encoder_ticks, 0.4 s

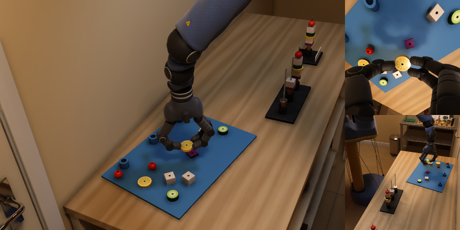R joints -17 133 -35 108 -28 25 -70, 481 -798 81, -1 0 -100, -100 -10 1, 30, tips 0 -28 158, 15 25 159, -15 23 159. Torso joints 672. Base. Camera 545 177 897, -3 -81 -58, -99 9 -8
1857,3563,1650,3271,1735,2338,1247,30,0,-28,158,15,25,159,-15,23,159,672,0,0,2048

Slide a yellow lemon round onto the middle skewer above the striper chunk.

1957,3578,1514,3270,1744,2369,1262,15,0,-24,156,15,22,158,-15,19,158,672,0,0,2048
